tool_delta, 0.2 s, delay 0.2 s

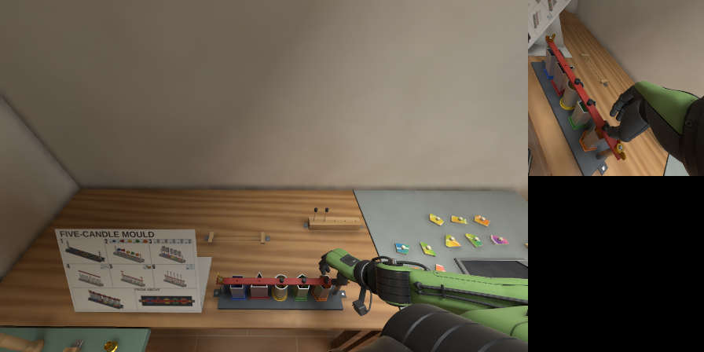R 197 659 259, -5 100 3, -49 -5 87, 19, tips 15 30 125, 24 64 125, 6 64 125, -10 40 66. Base. Camera 1604, 0 69 72, 100 0 0

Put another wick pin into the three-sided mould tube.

R468517486506494507506t500497500i500503501m500503500r500500500
